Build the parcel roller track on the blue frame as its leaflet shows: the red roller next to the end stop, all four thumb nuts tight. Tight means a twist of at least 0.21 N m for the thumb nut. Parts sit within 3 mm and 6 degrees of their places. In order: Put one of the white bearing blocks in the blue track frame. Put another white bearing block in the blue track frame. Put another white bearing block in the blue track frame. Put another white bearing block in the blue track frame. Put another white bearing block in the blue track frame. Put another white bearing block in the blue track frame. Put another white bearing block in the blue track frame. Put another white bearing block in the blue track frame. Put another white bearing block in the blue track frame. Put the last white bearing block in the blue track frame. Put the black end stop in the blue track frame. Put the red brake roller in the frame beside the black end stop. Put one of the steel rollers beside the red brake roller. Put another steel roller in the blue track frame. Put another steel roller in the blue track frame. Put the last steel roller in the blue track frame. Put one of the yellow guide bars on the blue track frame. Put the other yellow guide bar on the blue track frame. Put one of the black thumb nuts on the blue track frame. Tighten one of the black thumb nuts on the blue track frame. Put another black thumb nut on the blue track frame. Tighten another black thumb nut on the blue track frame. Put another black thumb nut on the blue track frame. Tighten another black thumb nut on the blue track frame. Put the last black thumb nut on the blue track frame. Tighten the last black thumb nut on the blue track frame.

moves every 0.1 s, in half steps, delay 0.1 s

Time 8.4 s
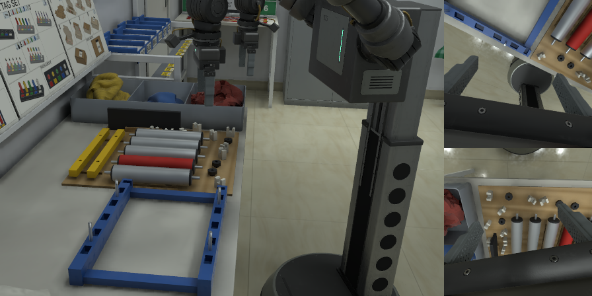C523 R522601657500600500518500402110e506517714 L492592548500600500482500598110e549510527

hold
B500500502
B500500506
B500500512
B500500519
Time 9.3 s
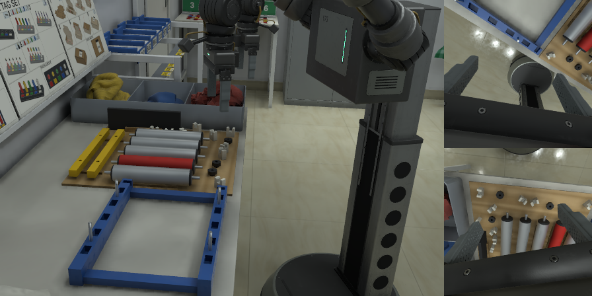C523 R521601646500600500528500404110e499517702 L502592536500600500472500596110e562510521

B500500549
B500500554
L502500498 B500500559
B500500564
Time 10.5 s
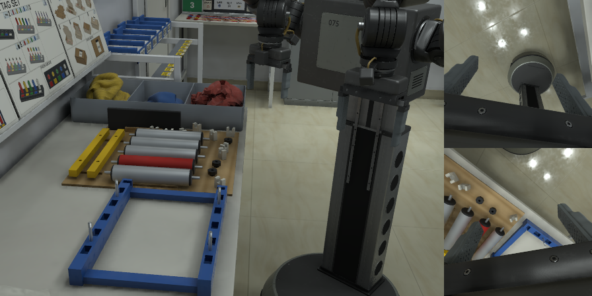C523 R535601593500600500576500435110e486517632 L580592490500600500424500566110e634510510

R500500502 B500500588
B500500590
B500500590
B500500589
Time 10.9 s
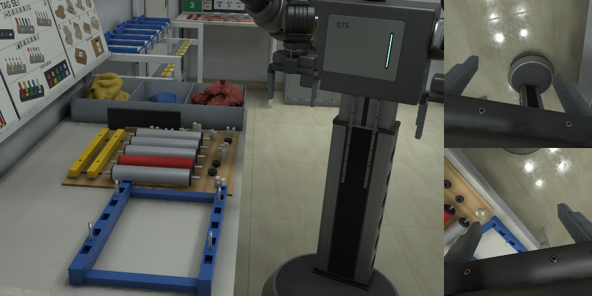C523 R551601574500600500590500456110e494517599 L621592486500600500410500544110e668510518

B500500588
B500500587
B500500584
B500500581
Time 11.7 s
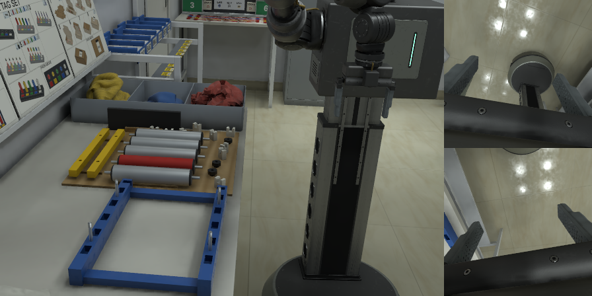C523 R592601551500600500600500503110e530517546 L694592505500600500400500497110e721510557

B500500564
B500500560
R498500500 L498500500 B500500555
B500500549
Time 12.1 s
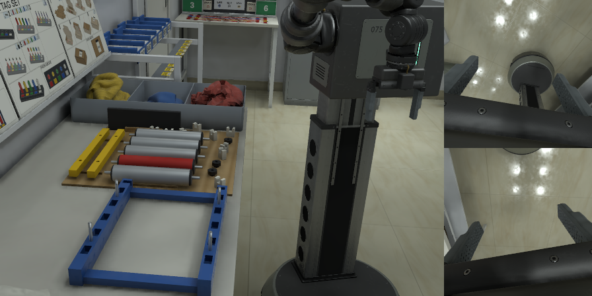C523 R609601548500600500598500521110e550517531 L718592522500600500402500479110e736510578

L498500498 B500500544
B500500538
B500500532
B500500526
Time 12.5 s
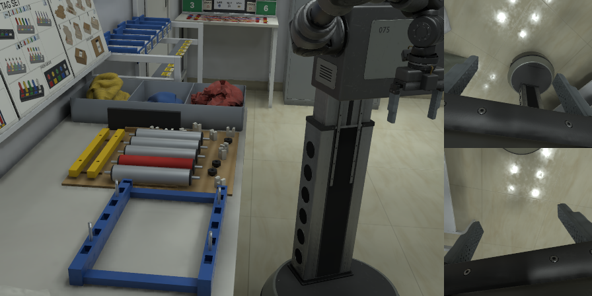C523 R621601547500600500594500533110e565517523 L732592535500600500406500467110e743510594

R498500500 L498498500 B500500520
L498498498 B500500513
B500500507
B501500499
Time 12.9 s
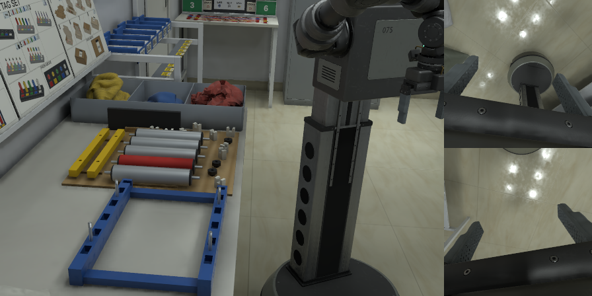C523 R626601548500600500592500538110e573517520 L738591541500600500407500462110e746510602

L498500498 B505500491
R498500498 B510500482
B515500474
L499502494 B520499465
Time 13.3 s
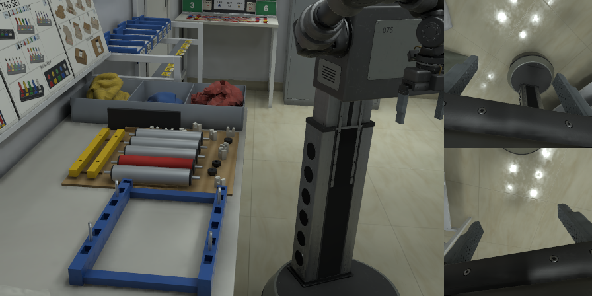C523 R624601545500600500594500535110e571517519 L735591535500600500406500465110e746510597

L497502496 B525499456
R498500498 L495500497 B529499450
R496500499 B533498445
B537498436
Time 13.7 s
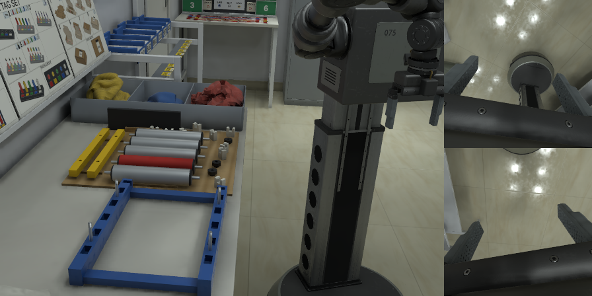C523 R614601535500600500597500523110e559517516 L724592510500600500403500477110e742510573

L497500496 B540498431
B543497428
B546497420
B547497420
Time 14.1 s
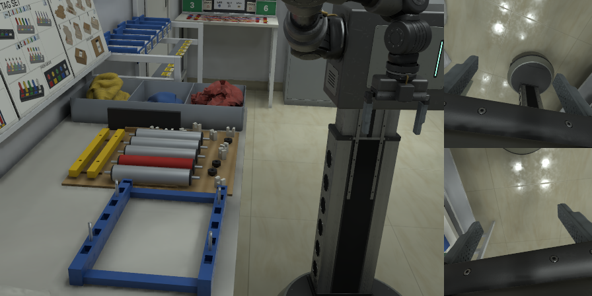C523 R597601521500600500600500502110e540517514 L699592474500600500400500498110e730510533

B549496416
B550496414
L496500501 B550496415
B550496416
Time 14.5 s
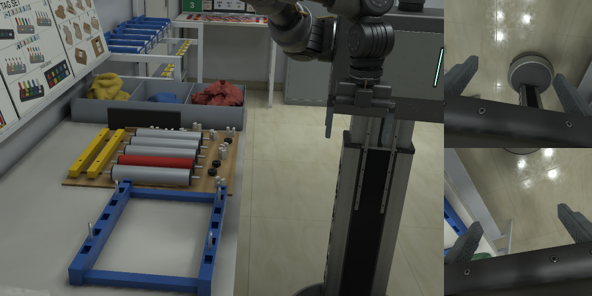C523 R573601510500600500597500478110e516517518 L660592440500600500403500522110e706510490

B548496417
B548496418
B547496421
R498500502 B544496426
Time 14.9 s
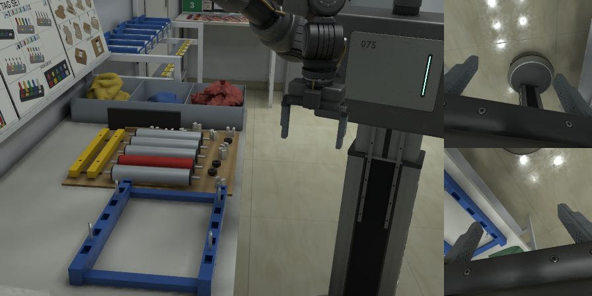C523 R547601506500600500589500455110e494517526 L615592416500600500411500545110e671510453

B540497432
B538497437
L505496503 B535497442
B531498448
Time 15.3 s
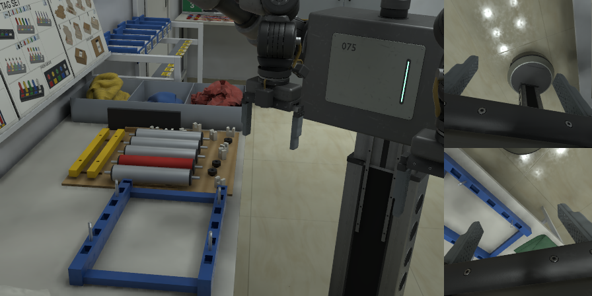C523 R526601506500600500578500438110e477517538 L574592405500600500422500562110e635510430

B526498457
L504498501 B521499465
B516499472
R506498501 B512499480
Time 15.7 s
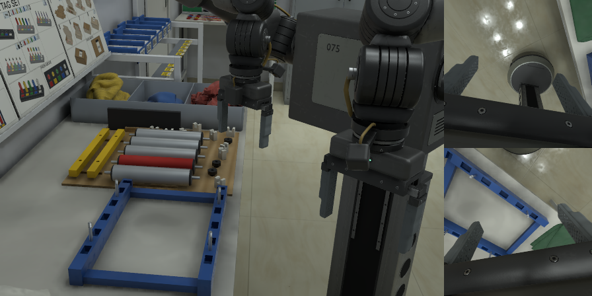C523 R511601509500600500570500428110e466517548 L547592402500600500430500572110e607510417

B507499487
L504500499
hold
R504498499
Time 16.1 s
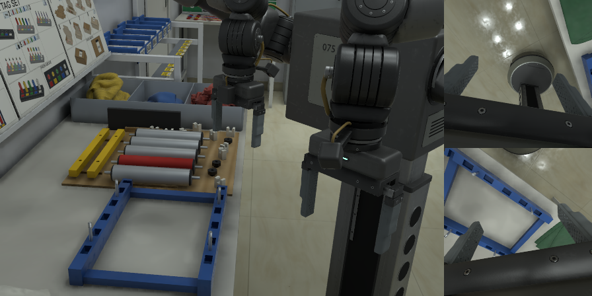C523 R510601509500600500568500427110e465517549 L543592402500600500432500573110e603510416

hold
hold
hold
hold
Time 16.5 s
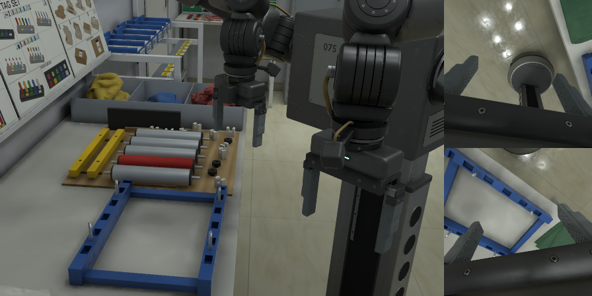C523 R510601509500600500568500427110e465517549 L543592402500600500432500573110e603510416

hold
hold
hold
R498500500500504498500
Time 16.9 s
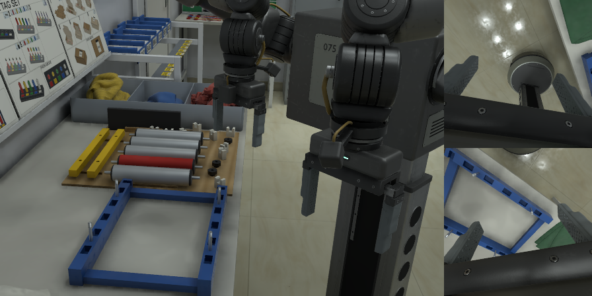C523 R510601509500600500568500427110e465517549 L543592402500600500432500573110e603510416

R496502501499508494500
R494504501499516490500
R492508501498524488500
R486510500500532484500e466538533
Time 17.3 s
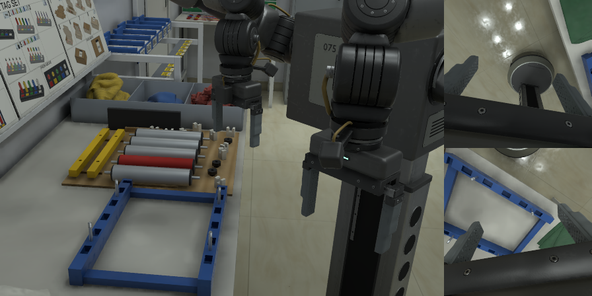C523 R509602509505600499562497422110e463518551 L543592402500600500432500573110e603510416

R480512501499540480500e460552542
R474514504501546476500e455558555
R469518507502554473500e455564565
R463520511504560469500e457570579
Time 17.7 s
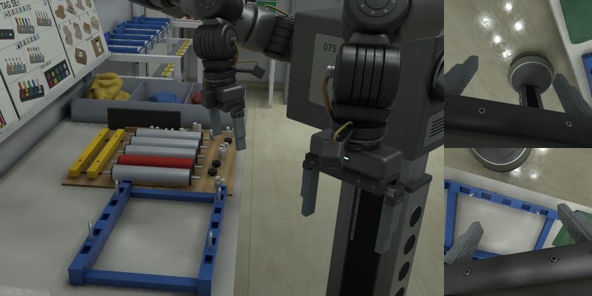C523 R505604510518598496537490408110e456527559 L543592402500600500432500573110e603510416

R458526516505568467500e460576591
R449530522509574466500e466580598
R440536531513580464500e473582611
R431542542517582463500e483582620
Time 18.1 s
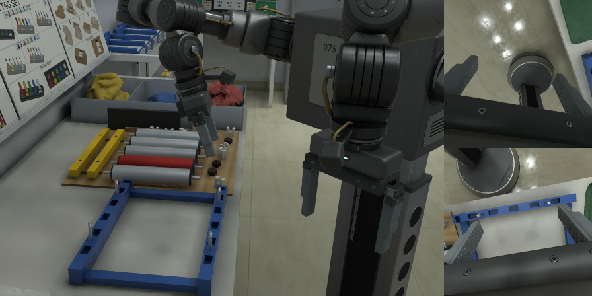C523 R496609513536592488488492401110e448542576 L543592402500600500432500573110e603510416

R425550555519588463500e498578630
R421554568523590464500e507572634
R419558584527594464500e520566641
R418562603529596464500e537556646
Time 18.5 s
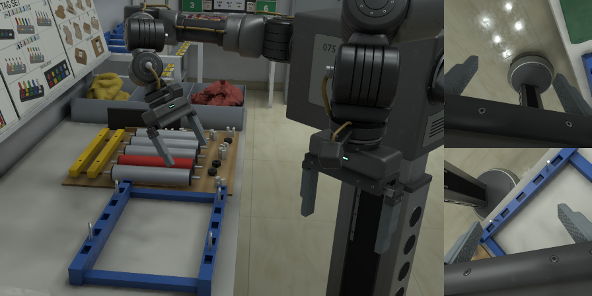C523 R481619524548584475434515426110e447557601 L543592402500600500432500573110e603510416

R420562619531596465500e551540644
R421564639534598467500e563526645
R427560656536596469500
R435550669536594471500
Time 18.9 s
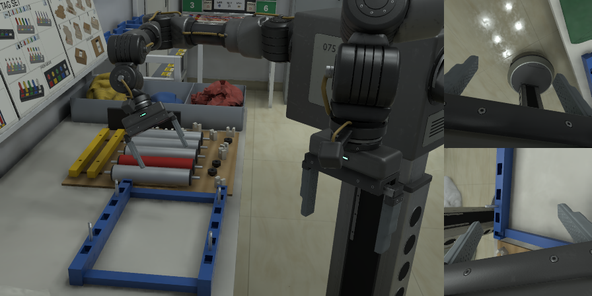C523 R465632549546580461412545487110e456566629 L543592402500600500432500573110e603510416

R445540682539594474500
R456530688539590476500
R466520697538586480500
R476510699538582486500e594438579
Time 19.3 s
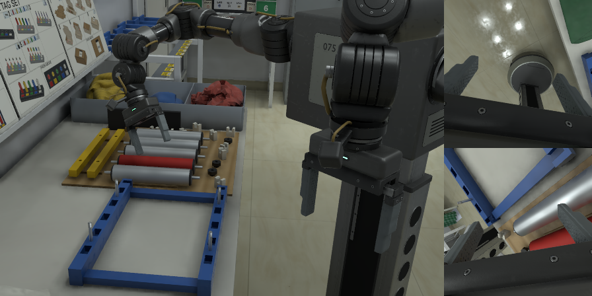C523 R454639585534583456434554552110e473562653 L543592402500600500432500573110e603510416

R484502702539576492500e590424562
R494494697538568497500e583416547
R501484690536560501500e575418532
R508474681537552505500e567418519
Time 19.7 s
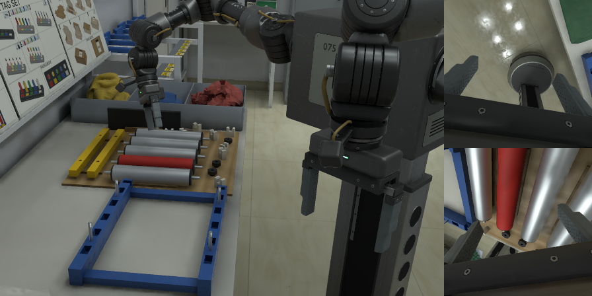C523 R452640624518592465474539588110e490548666 L543591402500600500432500573110e603510416

R510468668535544507500e558420508
R514466652534534509500e546426499
R515470633532522510500e535436493
R515476607527512508500e525448490
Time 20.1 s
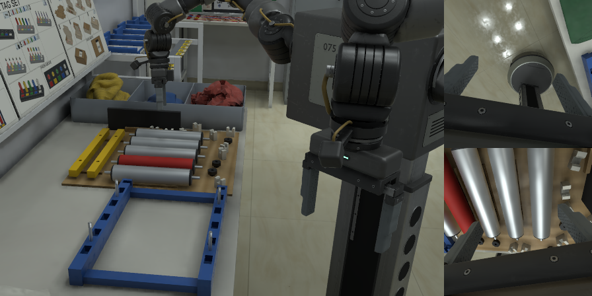C523 R454633657506599484499516599110e502532669 L543591402500600500432500573110e603510416

R512482585523506507500e517460490
R509486563517504506500e511468490
R506490544513502504500
R503494524
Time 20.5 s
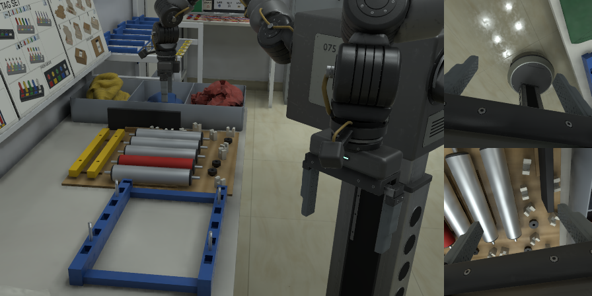C523 R456630673501600498504502600110e506524667 L543592402500600500432500573110e603510416

R501498510
hold
hold
hold
hold
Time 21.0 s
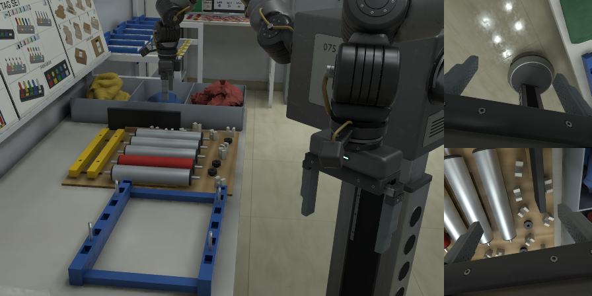C523 R456630675500600500504500600110e507523666 L543592402500600500432500573110e603510416

R502500500500500500460
R500500500500500500460
R500500500500500500460
R500500500500500500460
R500500500500500500460
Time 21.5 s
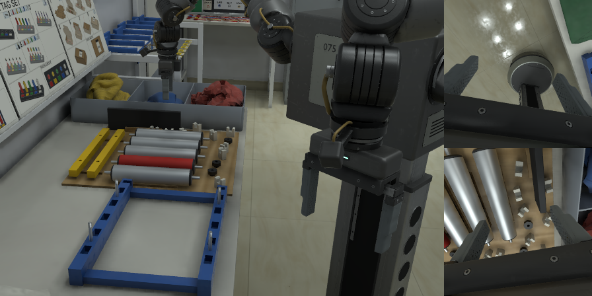C523 R456630675500600500504500600083e507523666 L543592402500600500432500573110e603510416

R500498500500500500460
R500498498500500500463
hold
hold
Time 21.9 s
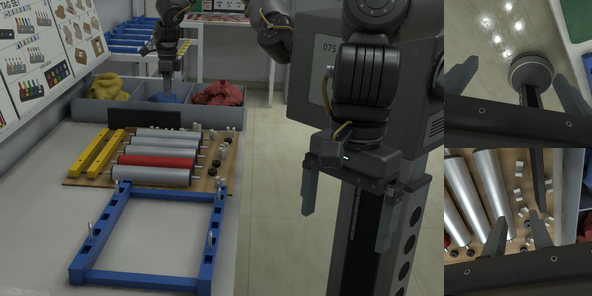C523 R456629675500600500504500600025e507523666 L543592402500600500432500573110e603510416

hold
R502506500
R502526500500498500500
R502552500
R502578500500496500500
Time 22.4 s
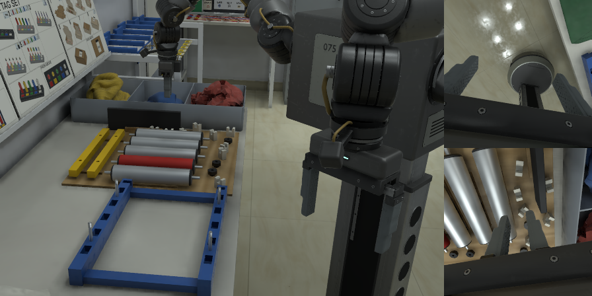C523 R456631675500600500503500600024e506523667 L543592402500600500432500573110e603510416

R502590500
R502592500
R502582500502498502500
R502564498
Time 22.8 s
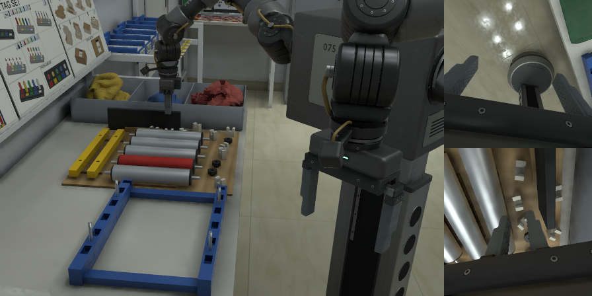C523 R456648675501600500502500600024e501533668 L543592402500600500432500573110e603510416

R502540498500498502500
R502520500
R502508500
hold
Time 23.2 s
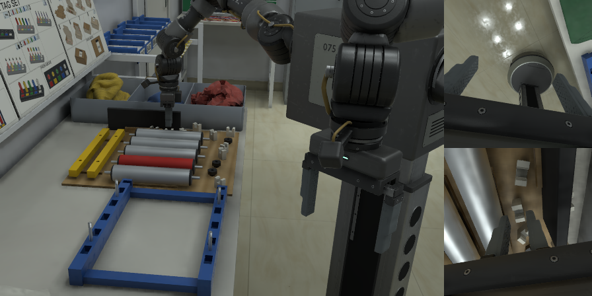C523 R457658675500600500500500600024e497539668 L543592402500600500432500573110e603510416

hold
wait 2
R502516500
R504532499
R502540500
